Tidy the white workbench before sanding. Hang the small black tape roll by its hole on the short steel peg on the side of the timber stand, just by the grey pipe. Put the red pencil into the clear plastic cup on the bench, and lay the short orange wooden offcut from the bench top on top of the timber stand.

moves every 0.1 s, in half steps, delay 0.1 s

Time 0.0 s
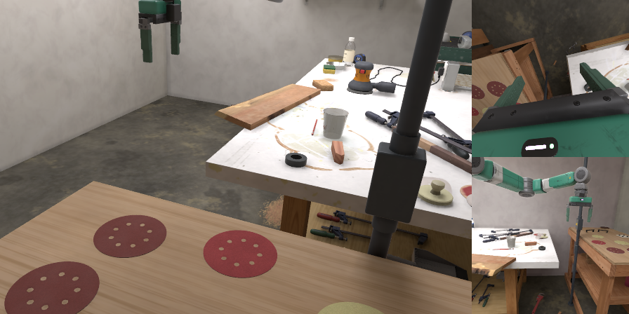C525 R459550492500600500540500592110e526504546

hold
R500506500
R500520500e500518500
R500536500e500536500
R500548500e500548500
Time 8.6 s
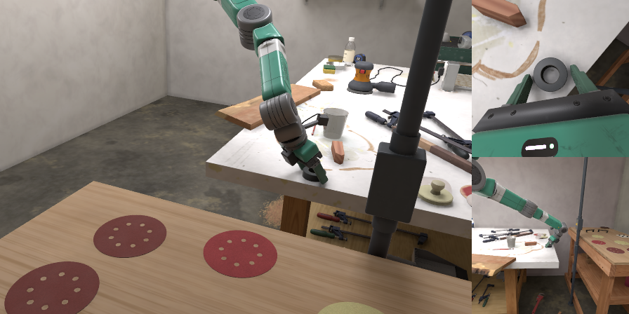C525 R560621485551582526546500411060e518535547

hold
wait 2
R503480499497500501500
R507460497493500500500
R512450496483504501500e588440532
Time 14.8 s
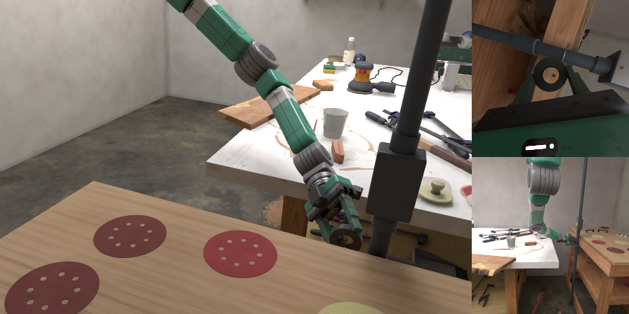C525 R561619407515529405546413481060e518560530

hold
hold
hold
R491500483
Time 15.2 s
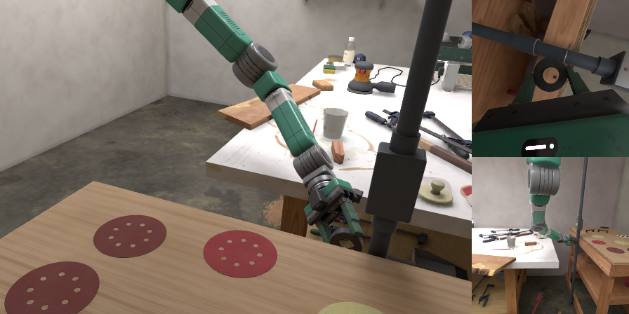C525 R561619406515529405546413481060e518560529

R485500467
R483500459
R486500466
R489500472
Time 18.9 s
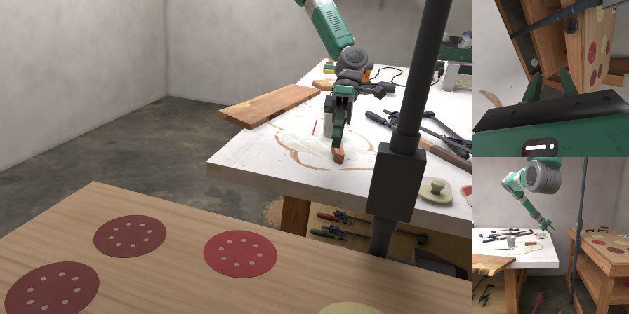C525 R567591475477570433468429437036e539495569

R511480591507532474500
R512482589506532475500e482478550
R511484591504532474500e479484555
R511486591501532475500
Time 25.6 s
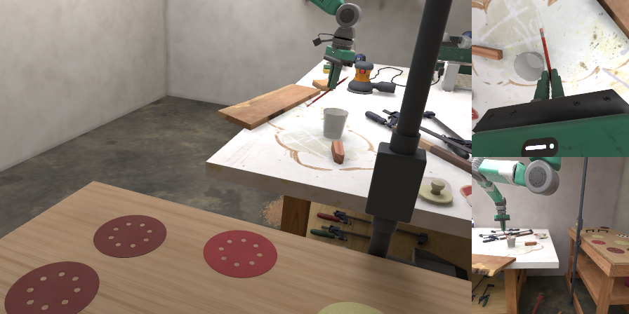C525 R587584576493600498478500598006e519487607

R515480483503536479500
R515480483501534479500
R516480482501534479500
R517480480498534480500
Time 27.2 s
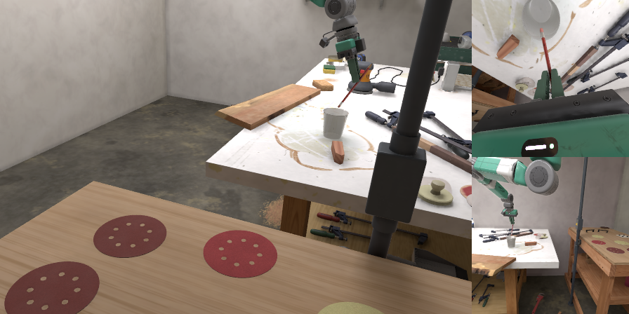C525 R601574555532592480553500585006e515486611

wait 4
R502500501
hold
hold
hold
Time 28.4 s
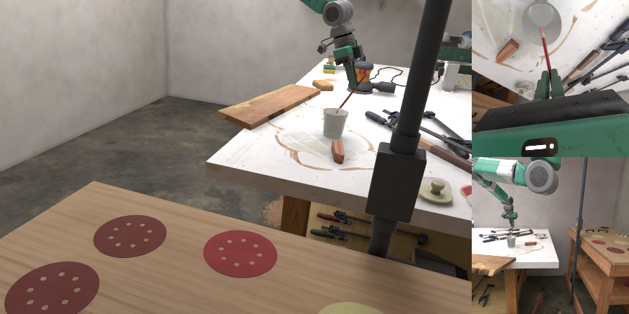C525 R599583557532592479553500585006e515491612

R485568510
R488558509
R490544505
R492532505
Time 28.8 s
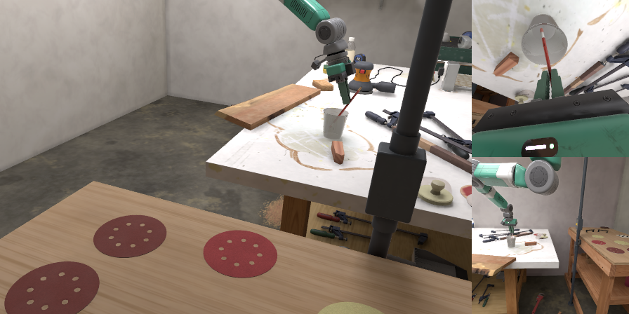C525 R596595558532592479553500585006e516497613

R496522502
R496518502
R499510502
hold
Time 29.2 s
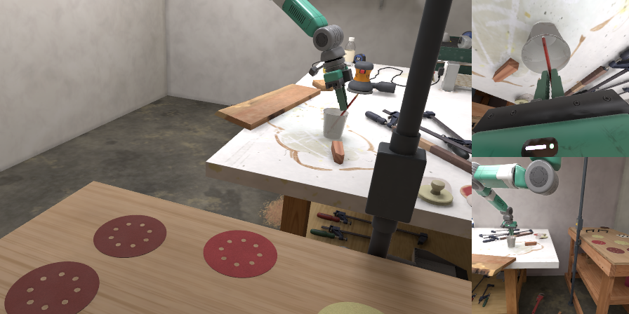C525 R595598559532592480553500585006e516499613

hold
hold
R500500500502502501522
hold
R500500500500500500500
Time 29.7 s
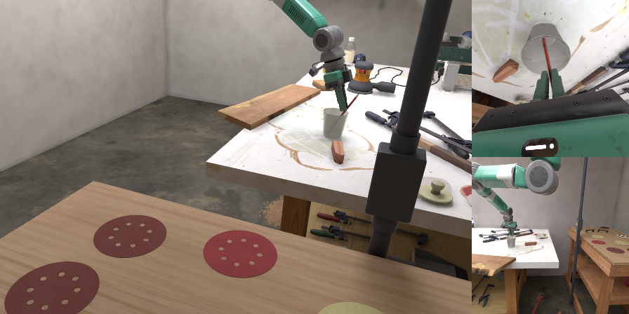C525 R595598559532593480554500584027e516499613

hold
R497496501
R491472504
R482450506500498500500
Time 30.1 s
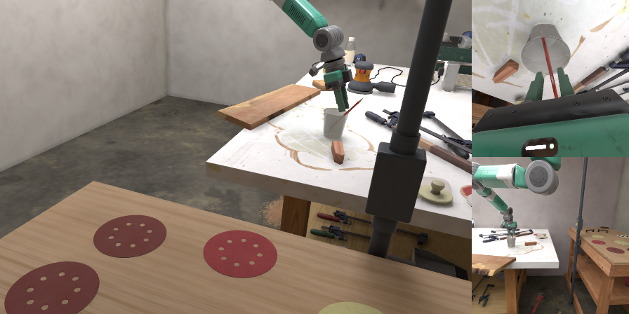C525 R595598559532593480554500584028e515498614

R481458493502486504500
R485482475504472509500
R490498466504464512500
R490504473504462512500
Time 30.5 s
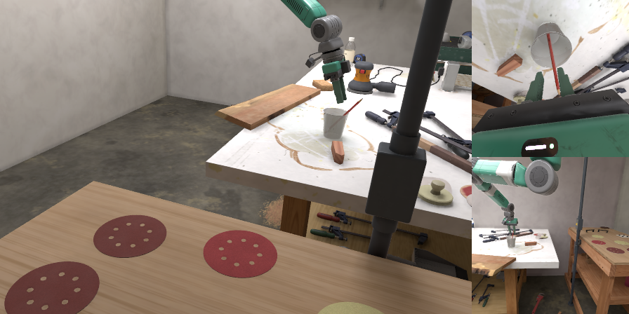C525 R592591556531594485542500591028e517490611

R492506479504460512500
R494506480504460512530
R495506478503462514500
R493508477502462513500
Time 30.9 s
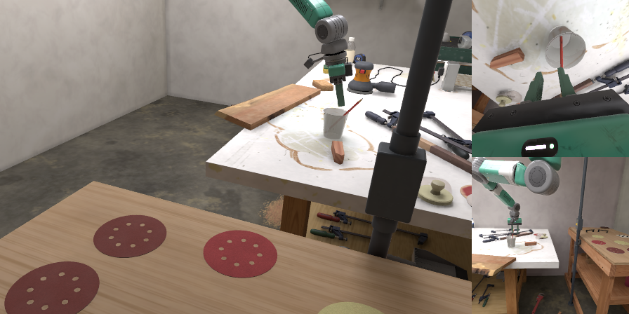C525 R590592552525597496516500599051e523489604

R493508477500462512500
R493510477500462512500
R493510477499462513500
R493510477499462513500
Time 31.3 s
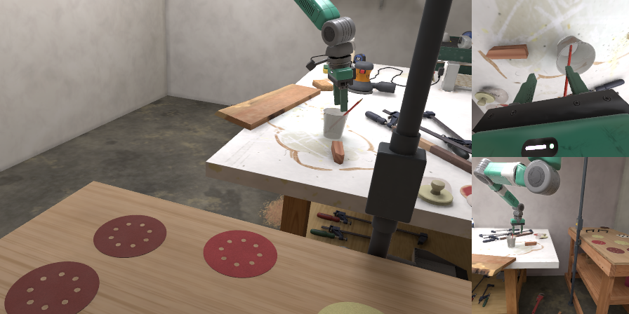C525 R589594547517599502489500599058e527491598

R493510477497460512500
R492510474496462511500
R494510475496462511500
R494510475496462511500
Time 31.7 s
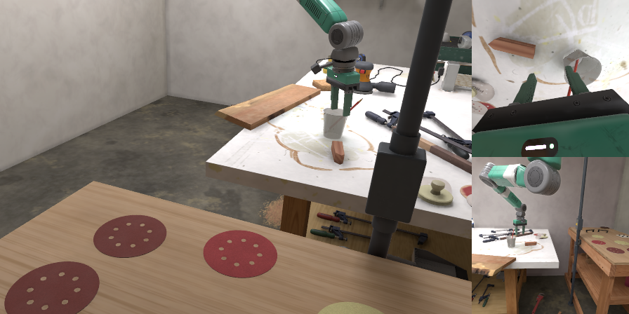C525 R587596542507600503462500593058e530494593

R494510475493460512500
R494512475491462511500
R494512475492462509500
R494512475492462509500
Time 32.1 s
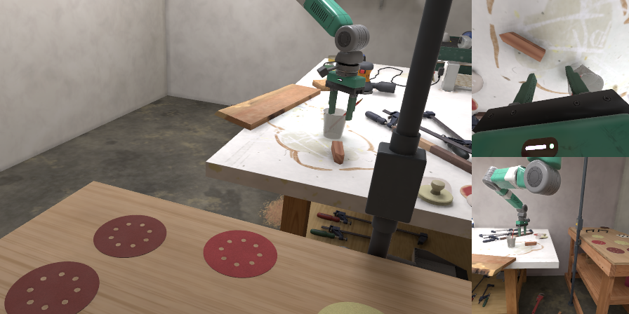C525 R586598537499600499438500579058e532498590

R495512474492460509500
R497512475490460508500
R495512474489462507500
R497512475489462507500
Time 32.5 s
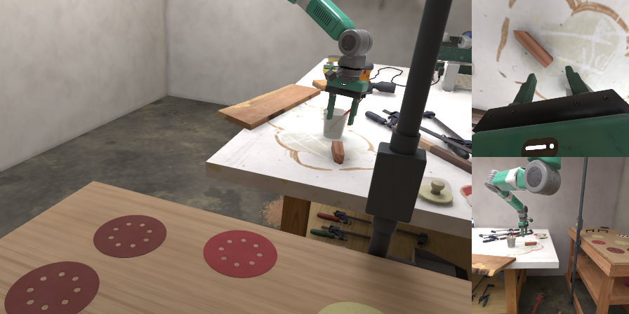C525 R585601532494599492419500559058e533502589

R497512475490462505500
R497514475488462504500
R497516475488462504500
R499518474488462504500
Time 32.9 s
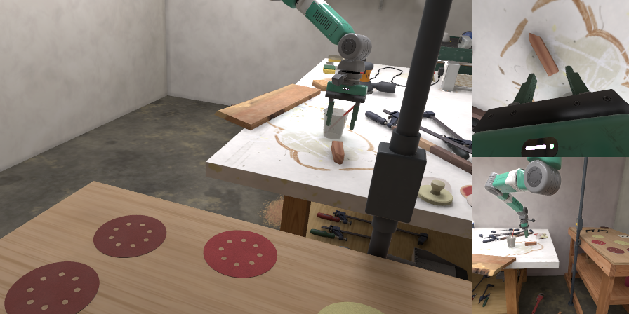C525 R584603527493598482406500535058e532505590

R496526467489468503500
R496534465493476500500e507518485
R497532470496488500500e510516480
R500526481
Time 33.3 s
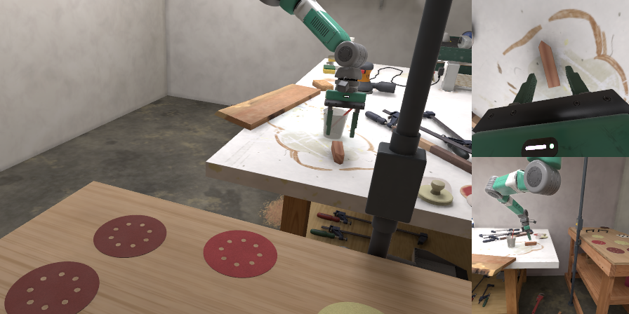C525 R584609520496597475401500515058e533509587

R498516492
hold
hold
hold
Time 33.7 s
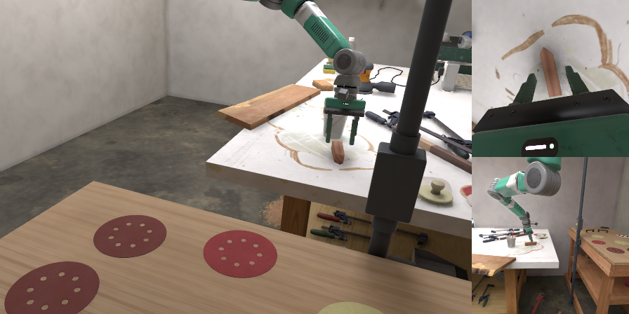C525 R583612519496597475401500514058e534510586

R502518501
R502536501
R500542500
R498536499
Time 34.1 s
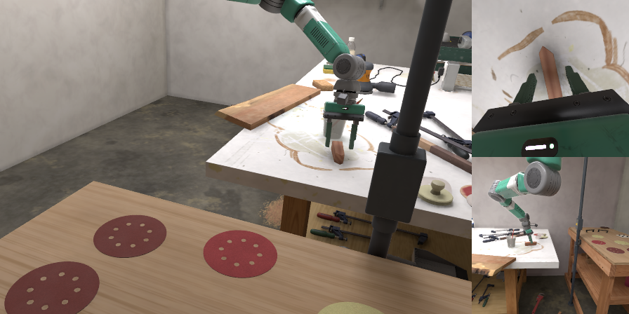C525 R584617519496597474401500514058e534514585

R500528500
R500522500
hold
R500504500
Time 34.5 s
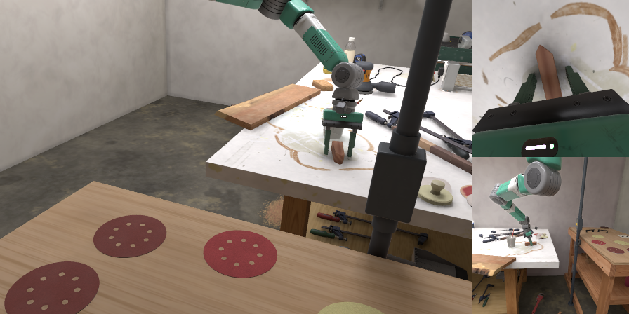C525 R584622519496597475401500514058e534517584

hold
R498500499500502500460
hold
R500500500500500500500
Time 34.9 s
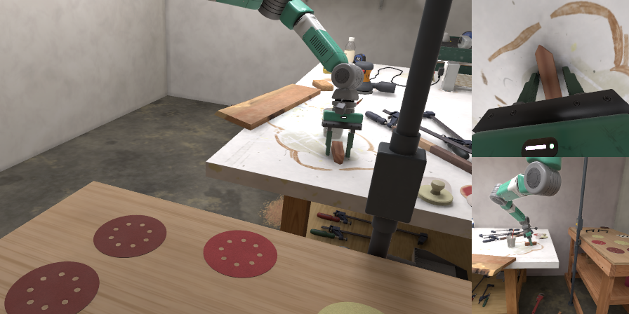C525 R583622519496597475401500515028e534517584

hold
hold
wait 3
R489478484
R477456465
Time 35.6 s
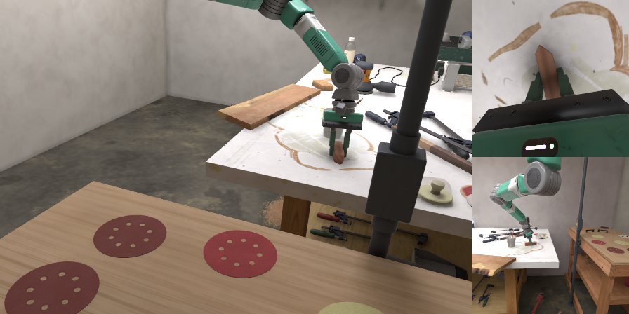C525 R583621518496597474401500515027e534516584

R461442444
R451442431
R444448419
R440454413
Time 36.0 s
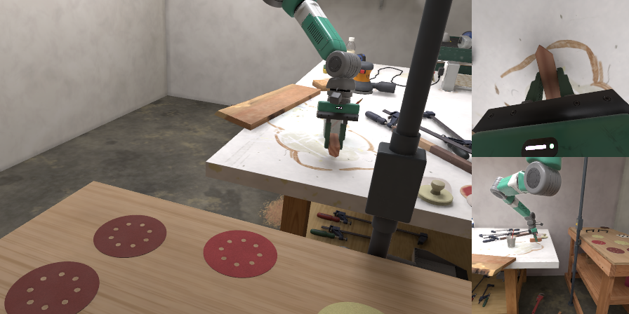C525 R574609505497597475401500515027e536505580

R434462411
R435466410
R435472410
R435476407
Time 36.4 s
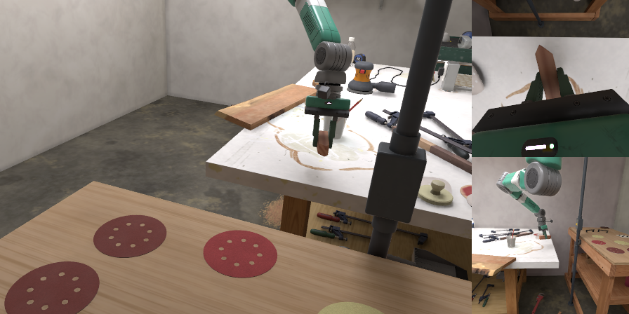C525 R561602486496597475401500515027e539498570

R435480407
R435482407
R434486409
R432488408
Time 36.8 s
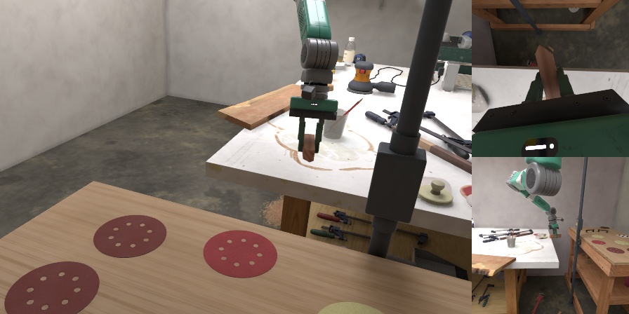C525 R547599467496597475401500515027e541495555

R435488407500498500500
R434488404
R435490407
R433494406
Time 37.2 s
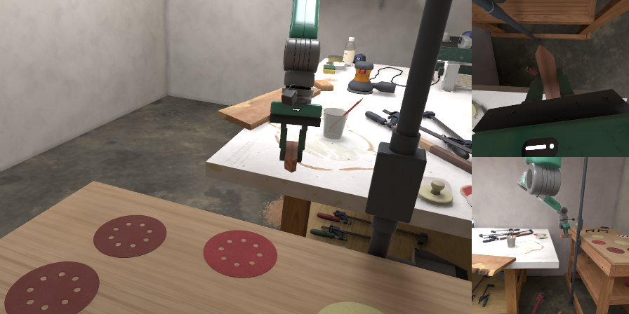C525 R533597448496597475401500514027e540495537

R434496409
R433494406
R433494406
R435496407
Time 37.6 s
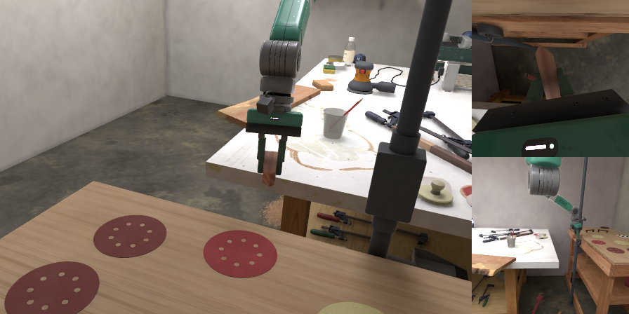C525 R520596429496597475401500514027e535497519

R433498406
R433498406
R433498406498498499500
R433500406
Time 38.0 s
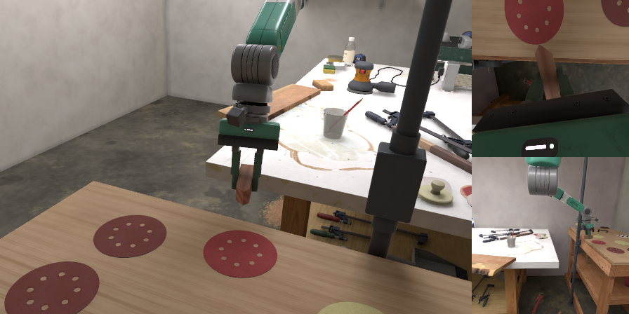C525 R506595410496597475401500514027e526501501

R433500406
R433498406
R435500407
R436500408
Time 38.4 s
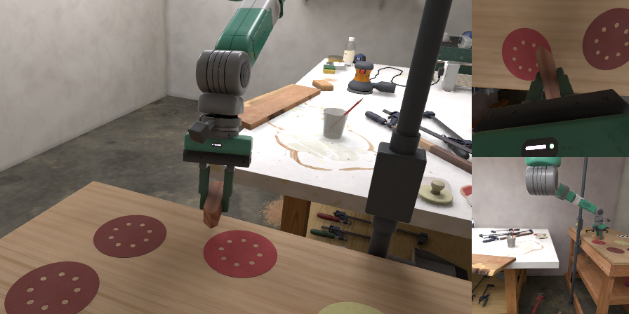C525 R493595391497597475401500513027e512507485

R441500416
R449500430
R465500449
R480500467
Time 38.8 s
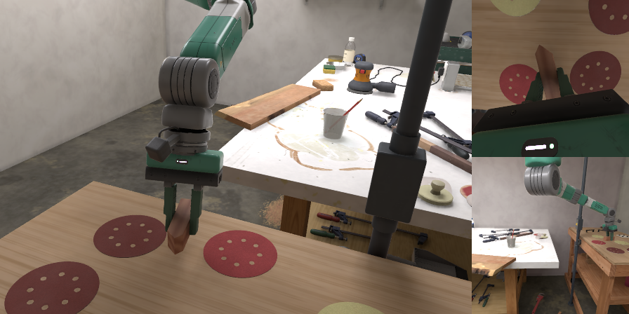C525 R482596377497597475401500513027e496513473

R493498484
hold
R500500500
hold
hold
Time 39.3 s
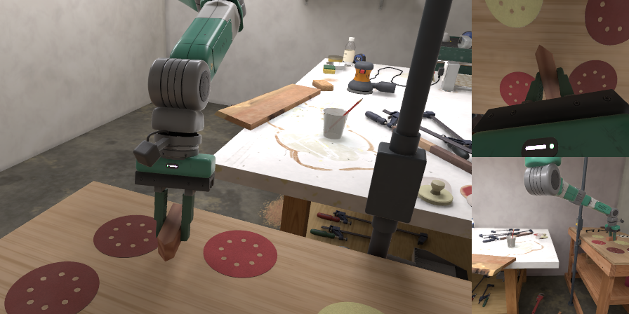C525 R481595375497597475401500513027e493513472

R503520507
R505540510
R504546512
R503538507
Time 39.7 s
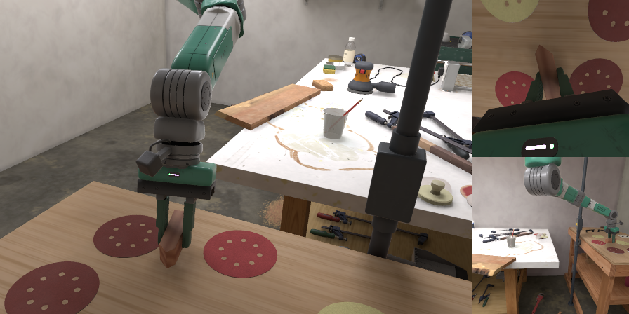C525 R482602376497597475401500513027e493517473

R501532503
R500526500
R500518500
R500514500
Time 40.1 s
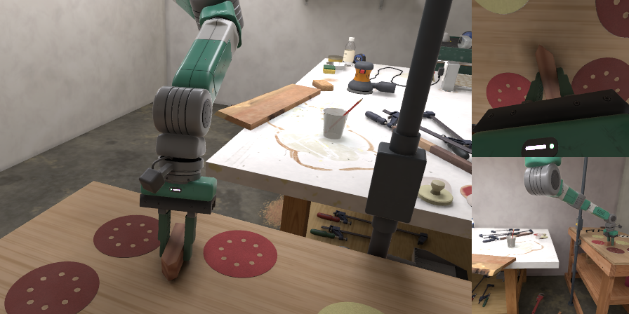C525 R482607377497597475401500513027e492520472

hold
hold
R500500500
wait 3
R500500500500500500529
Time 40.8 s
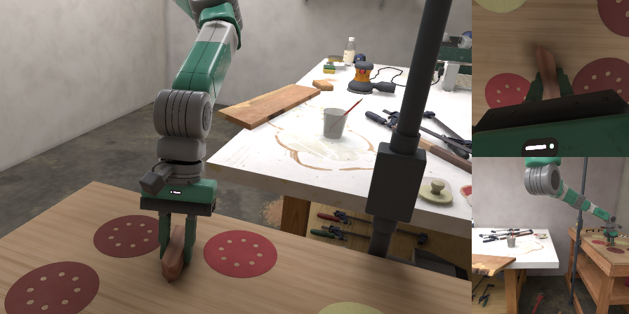C525 R482607377497597475401500513027e492520472

hold
hold
hold
R500498500
R500480500
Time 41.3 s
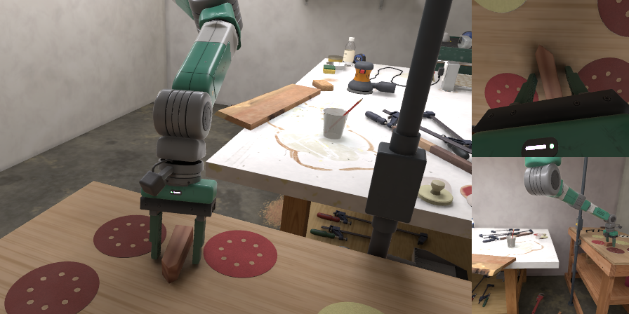C525 R482607377497597475401500513056e492520472

R500458500
R500434500
R500422500
R502428501
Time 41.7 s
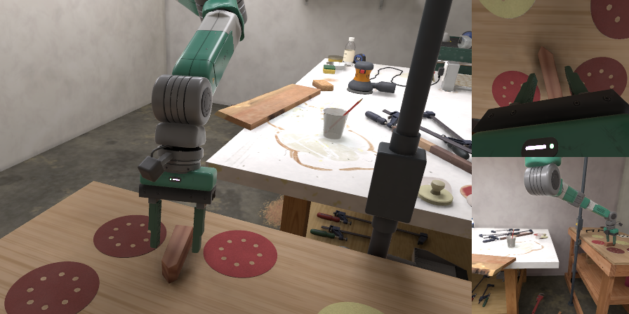C525 R482598377497597474401500513056e496512473

R500446500
R500470500
hold
hold
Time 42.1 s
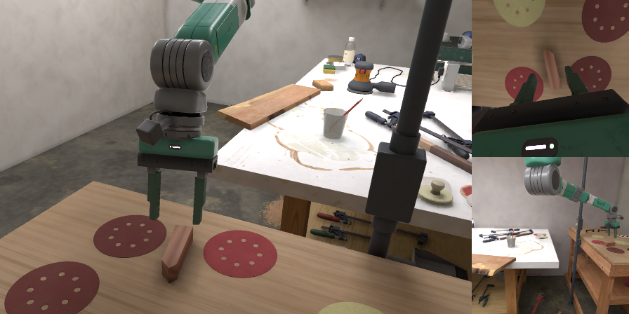C525 R482588377497597474401500513056e498508474

hold
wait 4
R498500499
hold
hold
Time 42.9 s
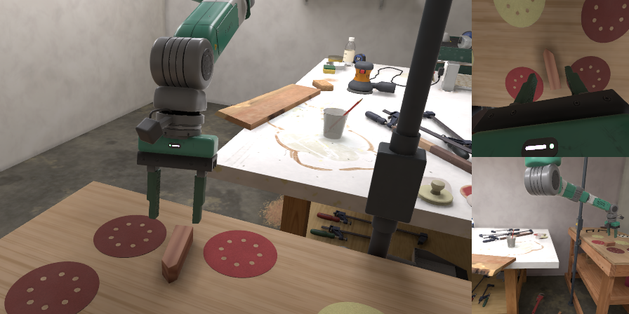C525 R482588377497597475401500513056e497508474

hold
hold
hold
hold
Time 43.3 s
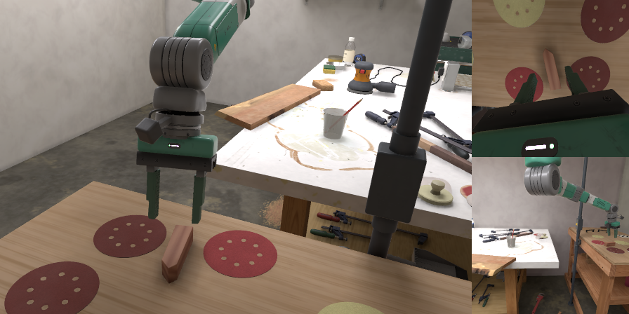C525 R482588377497597475401500513056e497508474

hold
hold
hold
hold
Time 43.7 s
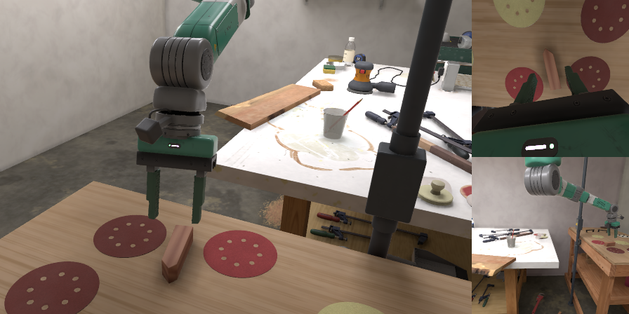C525 R482588377497597475401500513056e497508474

done
